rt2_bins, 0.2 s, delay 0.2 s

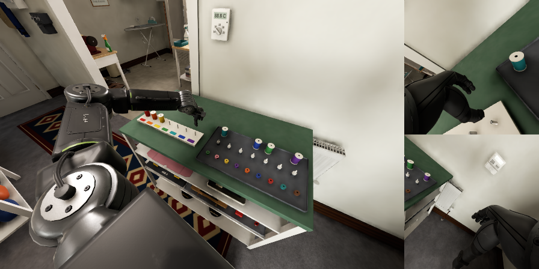R 375 -427 283, 0 0 -100, 100 0 0, 81, tips 13 -10 103, 18 89 104, 3 90 105, -11 90 102, -24 88 86. L 539 402 91, 0 0 -100, -96 -27 0, 42, tips 13 -12 104, 20 -66 105, 5 -66 105, -8 -34 56, -18 -33 50. Base. Head 38 46. Camera 116 49 560, 55 43 -72, 61 -79 0

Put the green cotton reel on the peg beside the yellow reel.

0 128 128 128 128 128 128 0 128 128 128 128 128 128 128 128 128 128 128 128 128 128 128 139 91 128 127 127 119 123 128 128 128 128 128 128 128 128 128 128 128 128 128 128 128 128 128 128 128 128
